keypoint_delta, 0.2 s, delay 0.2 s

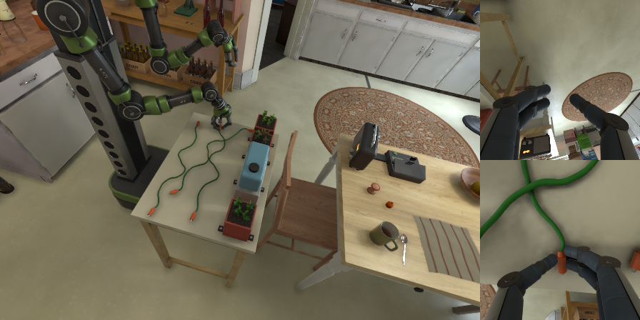R -4 862 917, -3 100 4, -100 -3 0, 9, tips 0 -12 142, 12 14 144, -12 15 145. L 47 674 1275, 39 92 8, 37 -23 90, 29, tips 0 23 145, 12 -23 146, -12 -23 146. Base. Camera 877, 9 77 63, 99 -12 0

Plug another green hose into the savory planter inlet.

R499502500516500500485499500t500491504i500504502m500503502 L500500500501498504498500496t500500500i500500500m500500500 B500500500
